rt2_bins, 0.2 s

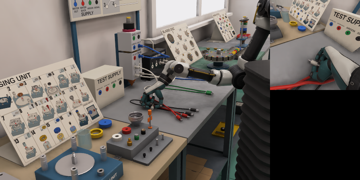R 537 -213 0, 5 40 -91, 99 -13 0, 13, tips 17 27 106, 17 67 108, 7 44 74, -10 40 66, -21 40 59. Base. Camera 698 1012 548, -6 -94 -34, -100 8 -4

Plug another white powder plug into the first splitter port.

0 128 128 128 128 128 129 219 128 128 128 128 128 128 128 128 128 128 128 128 128 128 128 128 128 128
